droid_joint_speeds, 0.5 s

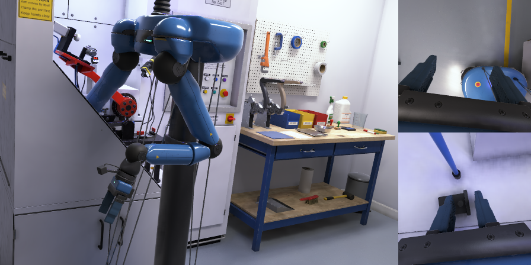R joints 69 36 30 -19 -38 -152, 263 -817 764, -1 -53 -85, -100 -8 6, 36. L joints 7 -43 139 0 -70 165, 272 241 891, 42 6 -90, -12 -99 -12, 94. Torso joints 725. Base. Camera 657 1385 1457, -51 -83 -21, -86 50 11

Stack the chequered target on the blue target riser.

[0.04, -0.05, 0.01, 0.05, 0.17, -0.01, 0.62, 0.00, 0.00, 0.00, 0.00, 0.00, 0.00, 0.00, 0.000, 0.000, 0.000, 0.000]
